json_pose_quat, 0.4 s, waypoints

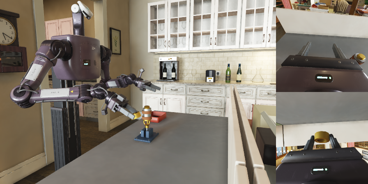R 561 -200 192, 86 8 -50, -10 99 -1, 52. L 500 231 261, 95 0 -31, 0 -100 0, 76. Base. Camera 977 -976 420, -45 88 -14, 89 45 -1
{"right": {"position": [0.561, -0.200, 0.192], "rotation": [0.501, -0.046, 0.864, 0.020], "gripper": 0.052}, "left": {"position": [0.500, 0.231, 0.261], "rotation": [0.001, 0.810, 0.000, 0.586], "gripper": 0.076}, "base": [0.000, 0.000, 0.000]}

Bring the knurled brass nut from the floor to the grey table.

{"right": {"position": [0.539, -0.165, 0.077], "rotation": [0.367, -0.095, 0.925, 0.031], "gripper": 0.038}, "left": {"position": [0.500, 0.231, 0.260]}}
